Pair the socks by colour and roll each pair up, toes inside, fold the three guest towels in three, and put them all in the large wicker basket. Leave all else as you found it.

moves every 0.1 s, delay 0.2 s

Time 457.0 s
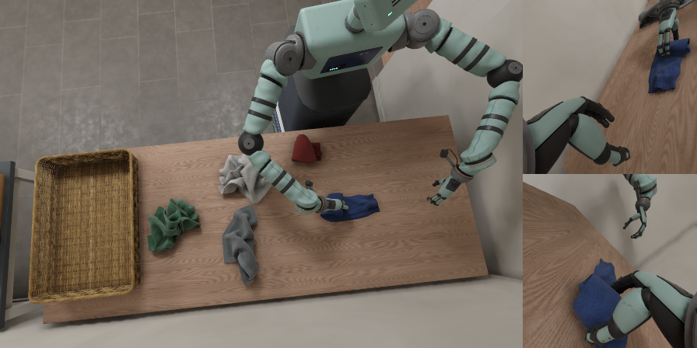C578 R574790281525597498596475491065t513502605i517581606m504578605e490739332 L657760291500600500537500593045t512490605i518432605m503432605e694708380

R500499501500500498500t500508500i500496499m500496500e502500499
R501499501500500498500t500506499i500498498m500496499
R500498501500500498500t500506499i500498498m500496500
R500498501500500498500t500506499i500497499m500495500
R500498501499500498500t500506499i500495499m500494500
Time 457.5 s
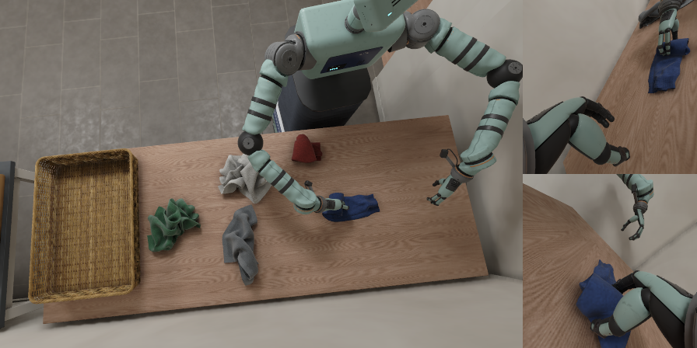C578 R574790280528596497596472491044t513515604i517572607m504572605e489740333 L657760291500600500537500593045t512490605i518432605m503432605e694708380

R499499501499500497500t500506499i500495499m500494500
R499499501500500496500t500506499i500494499m500494499
R499499502500500496500t501507499i500494499m500494499
R499499501499500497500t501506499i500495499m500494499
R499499501499500496500t500505499i500496499m500495500
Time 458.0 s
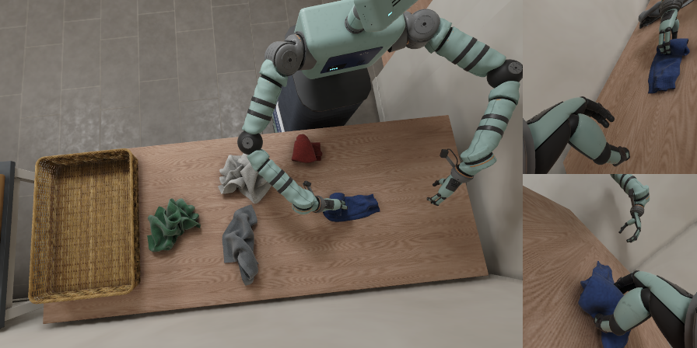C578 R574790280533594497594466491029t513523603i517565605m504564605e488743334 L657760291500600500537500593045t512490605i518432605m503432605e694708380

R499499501500500495500t500505499i500496499m500495500
R499499501500500496500
R499499501499500496500t500504500i500497500m500497500
R499499502499500495500t500504500i500497500m500497500
R500499502499500494500
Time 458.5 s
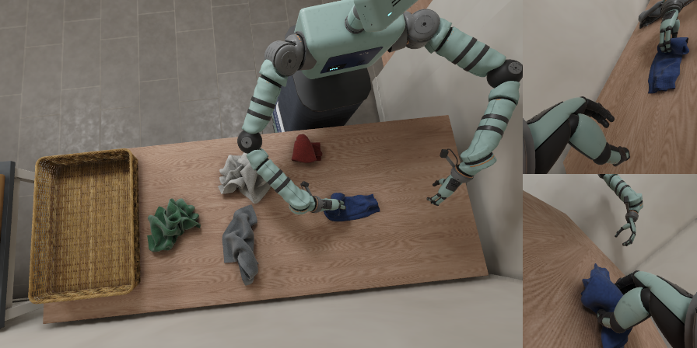C578 R574790280540591496591459491018t513528602i517560604m504558604e488746336 L657760291500600500537500593045t512490605i518432605m503432605e694708380

R499499501499500494500t500505499i500496500m500496500
R499499501500500494500
R499500501500500494500t500505499i500496500
R499500501499500495500t501505499m500496499
R499499501499500496500t501506499i500496499m500496499
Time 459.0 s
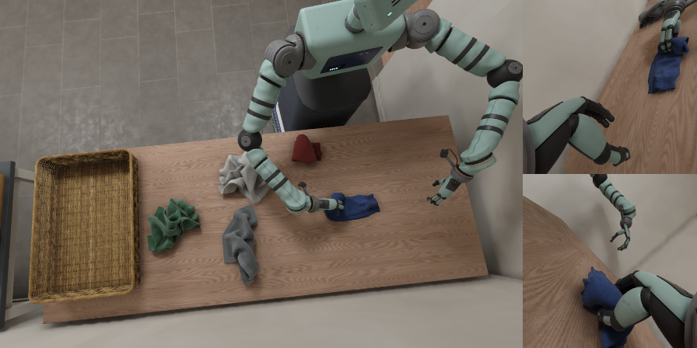C578 R574790280550586496586449492014t513530603i517557605m504555605e488752339 L657760291500600500537500593045t512490605i518432605m503432605e694708380

Rm500495499
Ri500496499
Rt500506498
Rt501507498
Rm500496499
Ri500496499
hold
Rm500495498
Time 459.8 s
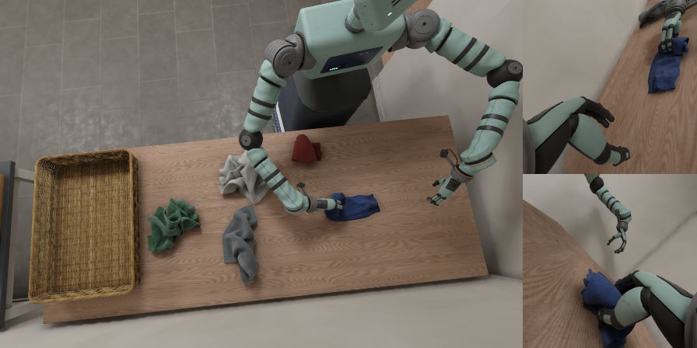C578 R574790280554584495584445493011t513530603i517556604m503553605e489753340 L657760291500600500537500593045t512490605i518432605m503432605e694708380

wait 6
R501497501500500503500
R501495502501499506500
R500492501501498510500
R500491501501498513500
R500492501501499514500
R500492501501499514500
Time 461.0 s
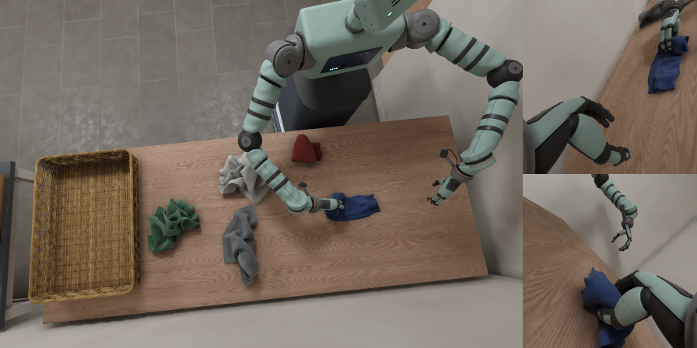C578 R574788281542591497591458494011t513530604i517556604m503553605e488746336 L657760291500600500537500593045t512490605i518432605m503432605e694708380

R500493501501498515500
R501494502501498515500
R501494502501499514500e512476487
R500494501501499514500e513477488
R500494501500498515500
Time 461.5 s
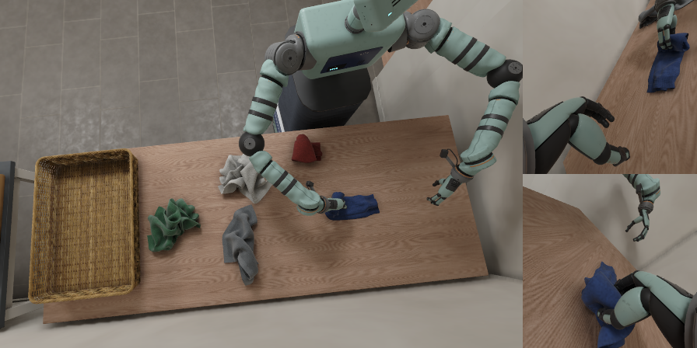C578 R573786281515599500599485496011t514530604i517555604m503553605e491733329 L657760291500600500537500593045t512490605i518432605m503432605e694708380

R501495502500498515500
R500496501501499515500
R500496501501499515500
R500496502500499514500
R500497502500498514500
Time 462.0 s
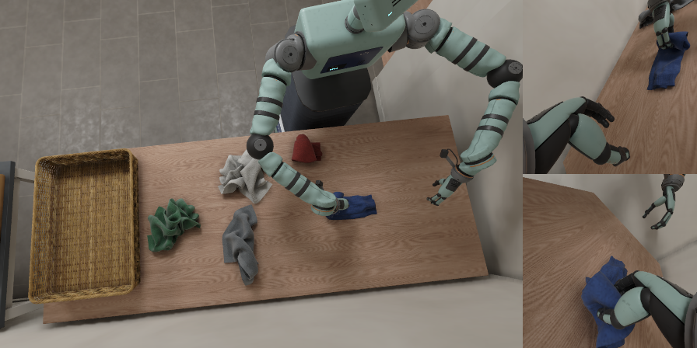C578 R572784281487599501599513498011t514530604i517555604m503552605e500724324 L657760291500600500537500593045t512490605i518432605m503432605e694708380

R500498501500498515500
R501498502500499515500
R500498502500499514500
R499498502500498514500
R500498502499498515500
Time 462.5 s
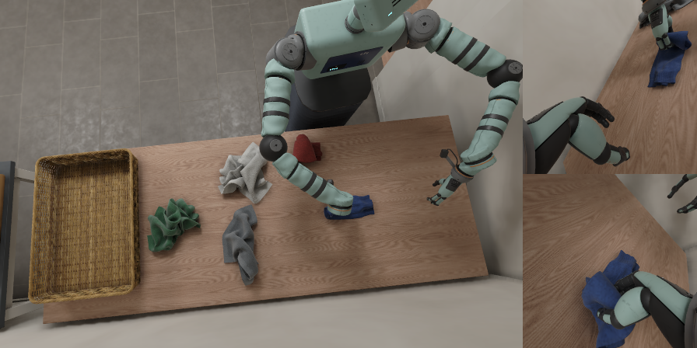C578 R572784281460592500592540501011t514530604i517555604m503552605e511718322 L657760291500600500537500593045t512490605i518432605m503432605e694708380

R500498502499498515500
R499499502500498514500
R499500502500498514500
R500500502499499514500
R499501502499499515500
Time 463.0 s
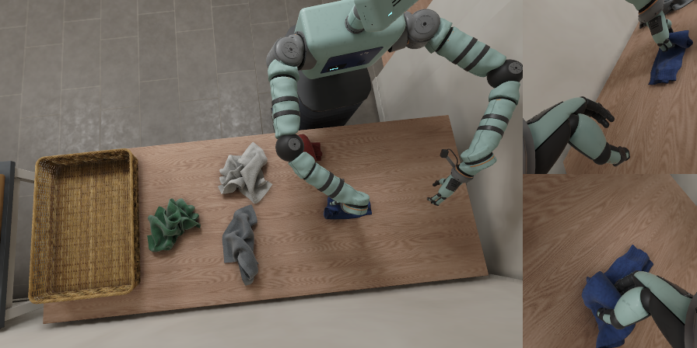C578 R571784281437577497577563504011t514530604i517555604m503552605e524716321 L657760291500600500537500593045t512490605i518432605m503432605e694708380

R499502502499498515500
R499503502499498514500
R499504502498498514500
R498505502498499514500
R498504502499499511500
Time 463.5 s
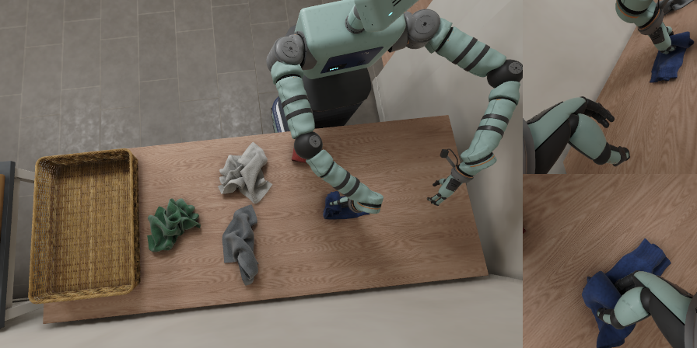C578 R571785281418557494557582504011t514530604i517555604m503552605e540719325 L657760291500600500537500593045t512490605i518432605m503432605e694708380

R499502502499499508500
R498500502
hold
R498499502500500500500
hold
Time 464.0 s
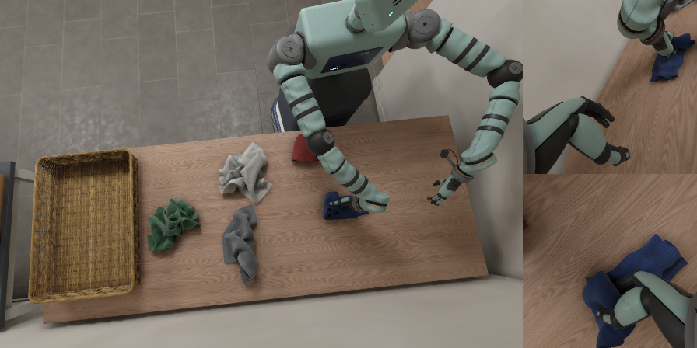C578 R570787281412546493546589504011t514530604i517555604m503552604e547722328 L657760291500600500537500593045t512490605i518432605m503432605e694708380

hold
hold
hold
R497498502
hold
hold
